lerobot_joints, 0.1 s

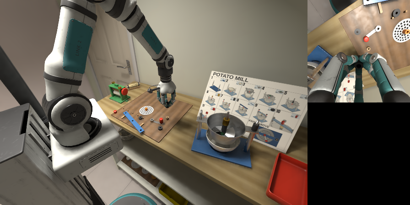R joints -8 24 118 0 38 -18, 515 68 1184, 0 0 -100, 90 43 0, 16, tips 0 -15 146, 15 -4 146, 10 13 146, -9 13 146, -15 -5 146. Torso joints 956. Base. Camera 96 -456 1650, 44 70 -56, 81 -58 -10
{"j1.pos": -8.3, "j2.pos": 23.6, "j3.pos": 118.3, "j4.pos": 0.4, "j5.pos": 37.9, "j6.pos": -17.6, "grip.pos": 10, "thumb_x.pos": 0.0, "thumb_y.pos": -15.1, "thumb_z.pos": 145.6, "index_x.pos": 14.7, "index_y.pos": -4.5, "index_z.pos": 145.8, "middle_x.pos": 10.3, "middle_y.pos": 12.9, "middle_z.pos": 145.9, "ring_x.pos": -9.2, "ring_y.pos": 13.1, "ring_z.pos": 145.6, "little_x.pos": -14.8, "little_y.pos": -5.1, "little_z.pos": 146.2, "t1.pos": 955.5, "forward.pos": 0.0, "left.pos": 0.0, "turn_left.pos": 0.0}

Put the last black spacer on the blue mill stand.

{"j1.pos": -3.1, "j2.pos": 21.3, "j3.pos": 116.4, "j4.pos": -0.1, "j5.pos": 42.1, "j6.pos": -22.3, "grip.pos": 1, "thumb_x.pos": 0.0, "thumb_y.pos": -5.1, "thumb_z.pos": 140.3, "index_x.pos": -2.0, "index_y.pos": -0.2, "index_z.pos": 135.2, "middle_x.pos": -0.7, "middle_y.pos": -0.2, "middle_z.pos": 136.7, "ring_x.pos": 0.6, "ring_y.pos": -0.6, "ring_z.pos": 136.0, "little_x.pos": 2.3, "little_y.pos": 1.7, "little_z.pos": 135.4, "t1.pos": 955.5, "forward.pos": 0.0, "left.pos": 0.0, "turn_left.pos": 0.0}
